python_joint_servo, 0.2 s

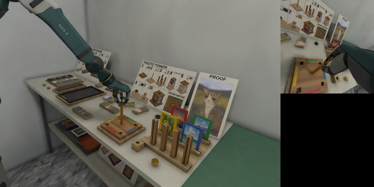R joints 87 38 105 -2 10, 115 -601 153, 10 -3 -99, -8 -100 2, 1, tips 15 35 124, 17 58 125, 7 45 62. Torso joints 745. Base. Camera -644 -469 535, 88 -26 -39, -26 -96 5
arm.servo_j([1.514, 0.666, 1.835, -0.035, 0.170])
arm.gripper.move(0.001)
arm.move_thumb(0.015, 0.035, 0.124)
arm.move_index(0.017, 0.058, 0.125)
arm.move_middle(0.007, 0.045, 0.062)
torso.move(0.745)
base.move(0.000, 0.000, 0.000)

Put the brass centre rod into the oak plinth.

arm.servo_j([1.514, 0.667, 1.835, -0.035, 0.171])
arm.gripper.move(0.000)
arm.move_thumb(0.017, 0.050, 0.119)
arm.move_index(0.019, 0.043, 0.119)
